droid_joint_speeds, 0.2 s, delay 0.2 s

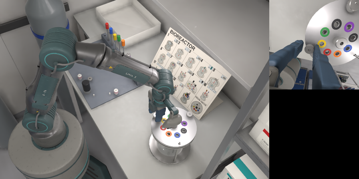R joints 55 18 105 0 57 152, 318 -409 206, 0 0 -100, -45 -89 0, 34. Torso joints 174. Base. Camera -248 -668 1223, 50 34 -80, 56 -83 0

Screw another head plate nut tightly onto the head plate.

[-0.06, 0.01, -0.02, -0.01, -0.01, -2.04, 0.65, 0.000, 0.000, 0.000, 0.00]
